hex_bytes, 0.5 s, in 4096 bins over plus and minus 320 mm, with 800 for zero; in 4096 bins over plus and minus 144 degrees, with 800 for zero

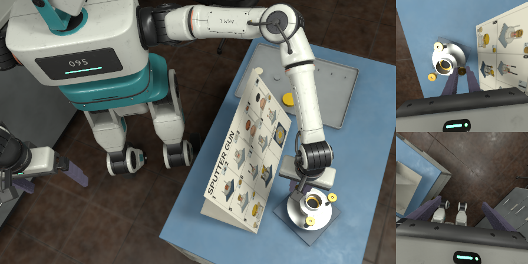R -441 770 253, 0 100 0, -100 0 -9, 128. L 179 994 286, 0 100 -1, -94 0 35, 24. Base. Camera 1127, -10 89 44, 99 12 0

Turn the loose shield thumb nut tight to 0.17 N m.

8008008008008008000008027FF8017FC803B6EE5C800800800
